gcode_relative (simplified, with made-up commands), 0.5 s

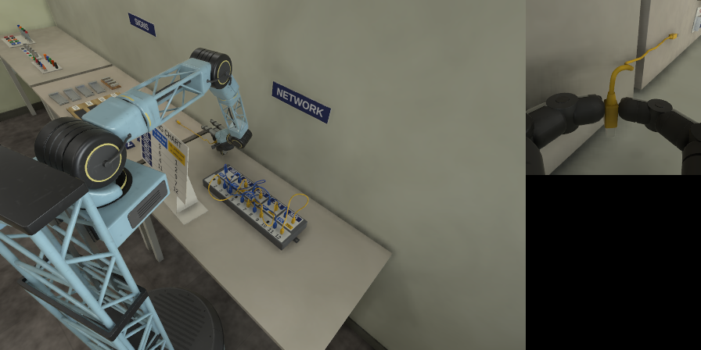R 856 167 58, 32 76 -57, 23 52 82, 10, tips 0 -20 158, 30 95 176, 0 14 160, -30 108 170. Base. Camera -250 -558 1050, 68 26 -69, 41 -91 6

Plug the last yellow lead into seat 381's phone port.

G91 G1 X0.0 Y0.0 Z0.0 A0.0 B0.0 C0.0 S32.9
M100 (thumb) 0.0 -10.6 -0.2
M100 (index) 0.0 23.7 -14.6
M100 (middle) 0.0 12.6 0.2
M100 (ring) 0.0 7.6 -5.5
